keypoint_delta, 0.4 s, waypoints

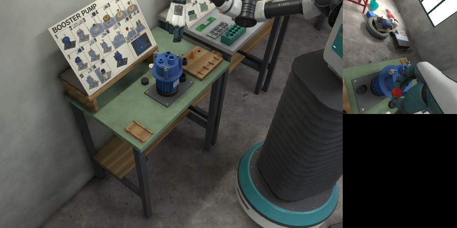R 21 882 1142, -14 99 2, -5 1 -100, 16, tips 16 30 124, 24 61 126, 6 62 125, -10 42 56, -22 42 51. Base. Camera 1898, 0 77 63, 100 0 0

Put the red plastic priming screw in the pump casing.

R430498421528502480527501511t501512497i499493498m500495498r500500500l501499500 B500500500
